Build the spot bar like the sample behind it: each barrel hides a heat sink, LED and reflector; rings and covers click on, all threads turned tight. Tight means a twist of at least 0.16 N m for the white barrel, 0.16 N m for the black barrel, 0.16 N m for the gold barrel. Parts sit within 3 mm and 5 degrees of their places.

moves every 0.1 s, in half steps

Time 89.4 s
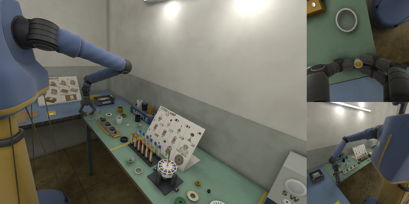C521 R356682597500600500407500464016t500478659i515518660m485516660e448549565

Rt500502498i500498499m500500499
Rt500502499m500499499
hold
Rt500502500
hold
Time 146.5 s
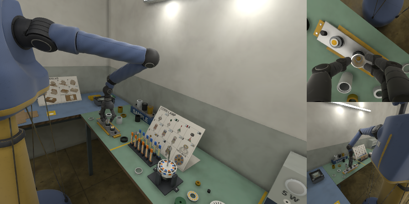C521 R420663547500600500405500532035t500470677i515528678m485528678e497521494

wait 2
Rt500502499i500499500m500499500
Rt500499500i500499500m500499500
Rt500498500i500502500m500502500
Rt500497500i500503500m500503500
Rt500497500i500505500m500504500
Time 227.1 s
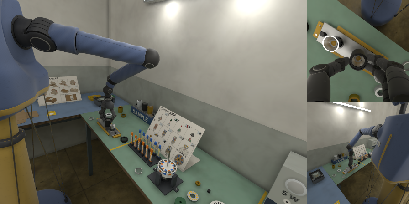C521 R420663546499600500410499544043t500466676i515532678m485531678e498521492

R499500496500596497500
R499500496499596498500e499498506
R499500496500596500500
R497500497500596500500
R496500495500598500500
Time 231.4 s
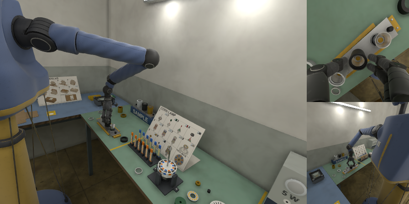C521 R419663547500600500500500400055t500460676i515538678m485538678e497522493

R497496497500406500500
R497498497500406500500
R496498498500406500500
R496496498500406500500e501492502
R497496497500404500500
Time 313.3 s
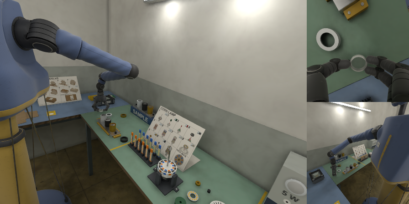C521 R385674610500600500401500486037t500470658i515529660m485529660e464554547

R542446425500490500500
R544444421500490500500
R545446419497490500500
R545448419497490500500
R547452418498490501500
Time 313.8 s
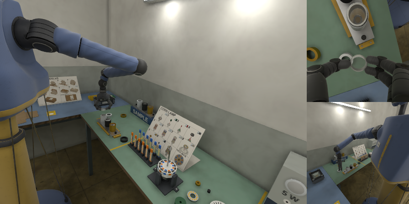C521 R398660589500600501403500477037t500470658i515529660m485529660e480542530

R547454415498490501500
R549458414497490500500
R550464413499490498500
R551476410500490500500
R551488407498490501500
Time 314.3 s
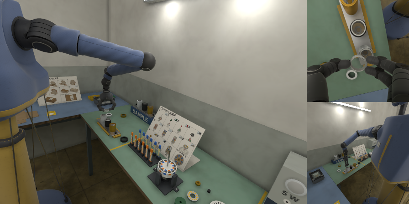C521 R413652566500600501405500468037t500470658i515529660m485529660e493528508

R552498409498488501500
R551506410498488501500
R549514414500490500500
R545516422500492500500
R538516436500492500500
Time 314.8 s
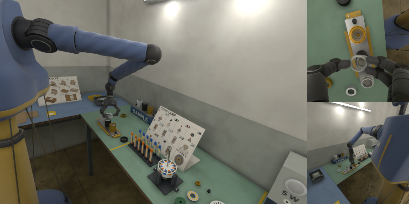C521 R426656544500600500409500459037t500470658i515529660m485529660e499514487

R530516448500494500500
R520514461500496500500
R511514473500496500500
R507512484
R501510494
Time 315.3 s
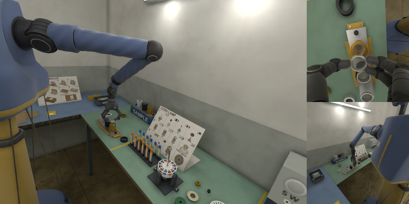C521 R431660536500600500410500455037t500470658i515529660m485529660e500509480

R499504498
hold
hold
hold
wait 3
R503498487
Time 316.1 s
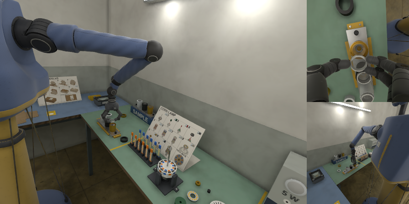C521 R431661536500600500410500455037t500470658i515529660m485529660e500510481

R508498475
R512500470
R512502470
R508504478
R504506486
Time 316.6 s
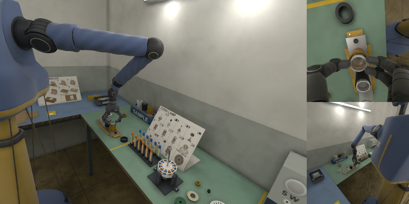C521 R434662530500600500410500455037t500470658i515529660m485529660e501506477

R501508494
R499506496
R497502497t500504499i500495498m500496498
hold
hold
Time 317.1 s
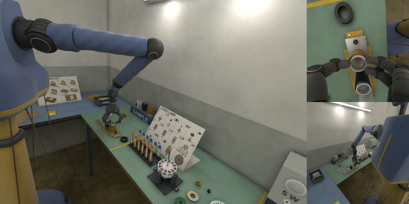C521 R434664529500600500410500456037t500470659i515529659m485528659e501506477

Rt500503499i500497499m500497499
Rt500501500i500499500m500499500
Rt500499500i500501500m500501500
Rt500498499i500503500m500503500
Rt500497500i500504500m500504500
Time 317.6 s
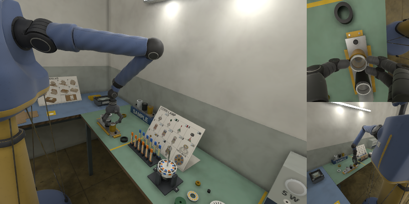C521 R434664529500600500410500456041t500468659i515531660m485530660e501506477

Rt500497500
hold
Rm500502500
hold
Ri500501500
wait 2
R499488498
R499480498
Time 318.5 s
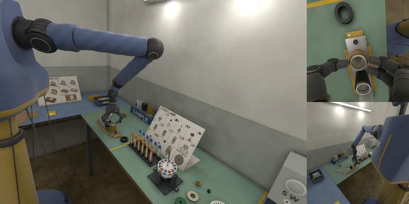C521 R434663529500600500410500456046t500465659i515534660m485534660e501506477

R499476498
R496480498
R496486498
hold
hold
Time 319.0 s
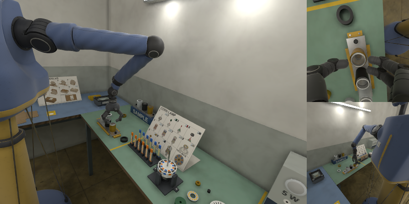C521 R434659529500600500410500455046t500465659i515534660m485534660e501504475

hold
Rt500497502i500502503m500502503
Rt500487511i500514512m500514512
Rt500466519i500534519m500534519
Rt500458516i500542515m500542515
R499498498t500464506i500534506m500534506
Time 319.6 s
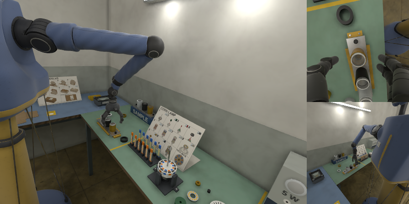C521 R434659529500600500410500455126t500426679i515574680m485574680e501504475

Rt500478499
Rt500487497i500512498m500511498
Ri500507499m500507499
Rt500497499
hold
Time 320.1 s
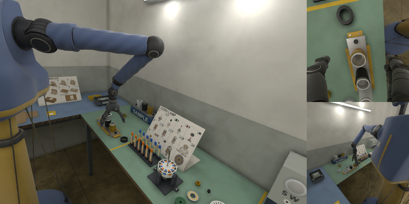C521 R434659529500600500410500455152t500408676i515591678m485591678e501504475

R493492508500502500500t500510500i500491500m500490500
R489482527500506500500t500513500i500488500m500488500
R483474545499510498500t500512500i500489499m500489499
R477470557499512498500t500509500i500490499m500490499
R474472560500512500500t500507500i500489500m500489500
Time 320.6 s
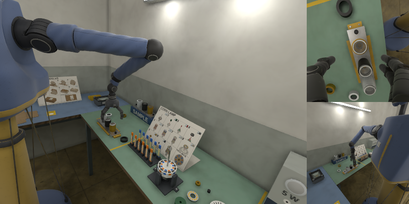C521 R431654540500600500407500463127t500424677i515574678m485574678e501508480

R475474561500512500500t500505500i500488500m500488500
R474476563500512500500t500506500i500488500m500488500
R475480564500512500500t500507500i500488500m500488500
R475484564502512499500t500507500i500488500m500488500
R473488565502512499500t500508500i500488500m500488500e486532553
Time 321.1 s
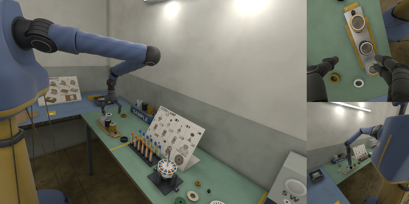C521 R424649557500600500404500473098t500434677i515555678m485555678e498517491

R473490565499514498500t500509500i500488500m500489500e485530558
R475492567499514498500t500509500i500495500m500495500e486530555
R473496565502512499500t500509500i500496500m500496500e483530552
R473496565502512499500t500509500e482526554
R475504561500512500500t500503500i500499500m500499500
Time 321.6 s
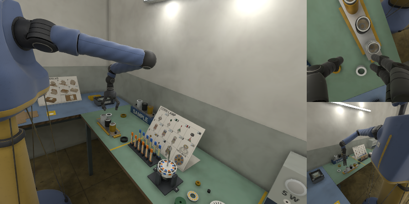C521 R417649576500600500401500486076t500448677i515547678m485546678e493525507

R477518557500512500500t500506499i500492499m500492499
R478532552502512499500t500503500i500499500m500499500
R479538550502510499500t500508499i500495500m500495500
R479540550502510499500t500502500i500503500m500503500
R479540550502510499500
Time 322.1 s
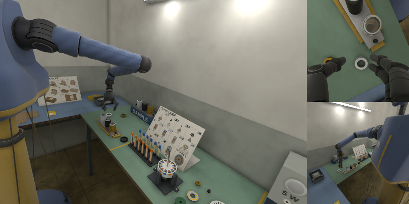C521 R411659591500600499400500496067t500454676i515543678m485543678e486535520

R481540546502510499500i500503500m500503500
R483538542503508500500
R484534534503506500500
R488528523502506499500
R493520513
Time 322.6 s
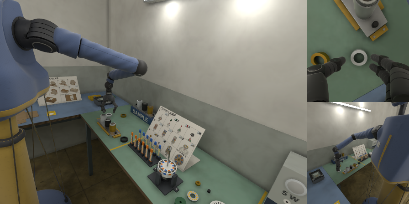C521 R408669600500600500400500503069t500453676i515545678m485545678e480543529

R497514505
R499508498
hold
hold
hold
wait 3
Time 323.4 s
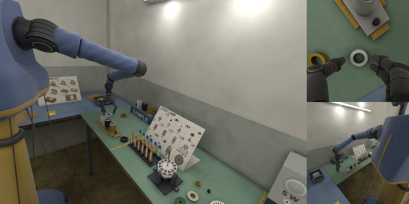C521 R408671601500600500400500503069t500453676i515545678m485545678e479544530

hold
R496508498
R494518499
R494522499
R497520500
R500514497
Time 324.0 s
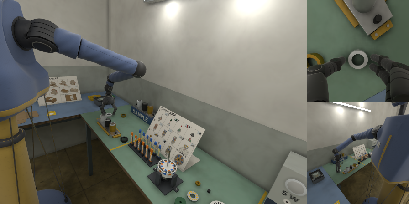C521 R407676601500600500400500503069t500453676i515545678m485545678e478547531

R500508497e500500500
Re500496503
R497500497
hold
hold
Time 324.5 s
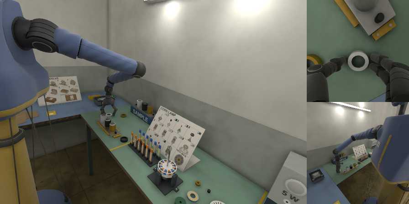C521 R407677601500600500400500503069t500453676i515545678m485545678e478547531

hold
Rt500505500i500495500m500495500
hold
Rt500505500i500495500m500495500
Rt500505500i500495500m500495500
Rt500505500i500495500m500495500
Rt500505500i500495500m500495500
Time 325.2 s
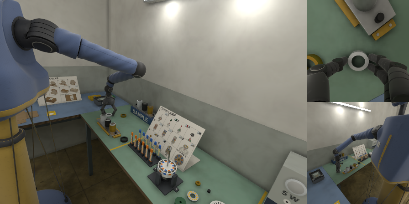C521 R407677601500600500400500503055t500461677i515538678m485538678e478547531

Rt500501500i500495500m500495500
Rt500504499i500498499m500498499
Rt500512497i500493498m500493498
Rt500520495i500488497m500488497
Rt500520495i500486497m500486497
Rt500520495i500484497m500484497
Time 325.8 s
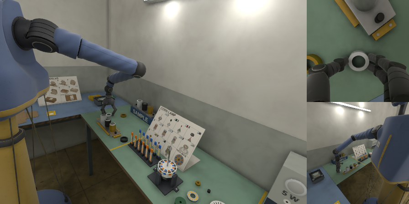C521 R407677601500600500400500503050t500464676i515536677m485536677e478547531

hold
hold
R498482494
R497466490500498500500
R494454474500494500500
R492446455500490500500
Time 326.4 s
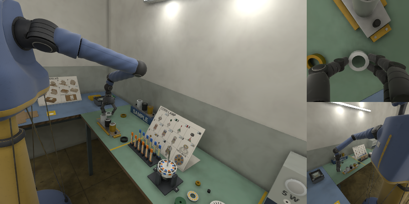C521 R407672599500600500400500501050t500464676i515536678m485536678e480544529

R490438436500488500500
R488436428498486501500
R489442429498486501500
R490450436498486501500
R491460445497488500500
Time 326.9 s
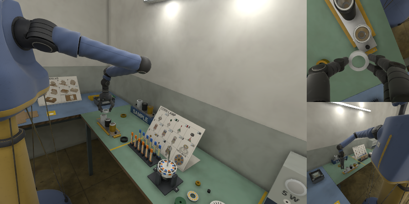C521 R405656581500600501401500488050t500464676i515536678m485536678e487535519

R493472454497492500500
R491484464498494501500
R494494471500494500500
R496502483
R497506493
